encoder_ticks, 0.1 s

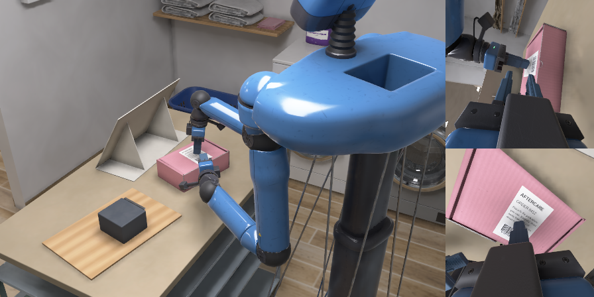R joints -23 43 65 0 -102 -27, 644 21 101, 10 4 -99, 76 -64 5, 0. L joints -4 -16 115 63 -32 -147, 526 79 135, 84 -53 -10, -12 -1 -99, 30. Torso joints 717. Base. Camera -755 1046 1169, 66 -54 -52, -64 -77 -1
1789,2537,2789,2047,887,1739,0,2000,1871,3358,2760,1688,370,30,717,0,0,2048

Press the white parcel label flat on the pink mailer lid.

1779,2488,2872,2048,843,1748,0,2000,1870,3358,2761,1688,370,30,717,0,0,2048
